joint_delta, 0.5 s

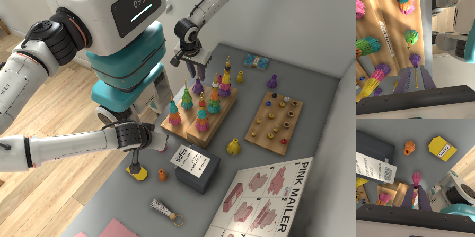R joints 93 73 -123 127 -80 48 -63, 284 -188 87, -12 48 -87, -97 -26 0, 15. L joints 101 18 -120 133 85 -77 22, 256 136 107, 0 26 -97, -100 0 0, 33. Torso joints 402. Base. Camera 610 -468 773, -37 46 -81, 84 54 -8

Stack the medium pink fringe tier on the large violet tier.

R608402599556565561716499 L603580559513658425467500 T501 B500500500
